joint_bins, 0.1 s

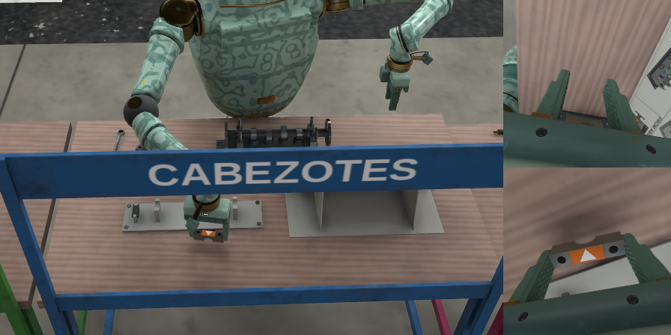R joints 73 37 -67 66 -145 109 17, 580 -313 40, -1 1 -100, -46 -89 0, 79. L joints 119 67 -109 124 -114 104 -83, 390 293 187, -1 -1 -100, 96 -28 0, 41. Torso joints 333. Base. Camera 1639 -571 1359, -67 24 -70, 32 95 1

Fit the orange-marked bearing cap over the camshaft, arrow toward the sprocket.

134 131 124 143 129 136 125 165 128 128 128 128 128 128 128 95 128 128 128 128
